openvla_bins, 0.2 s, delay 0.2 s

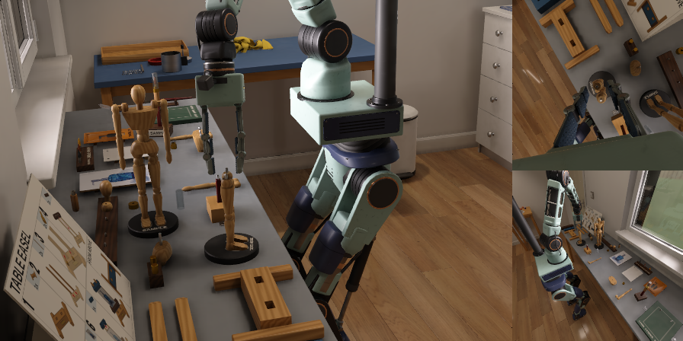R -64 -15 1422, 6 99 11, -100 5 6, 45. Base. Camera 723, -5 -93 -37

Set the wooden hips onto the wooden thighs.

100 127 125 128 128 129 99 128 128 128
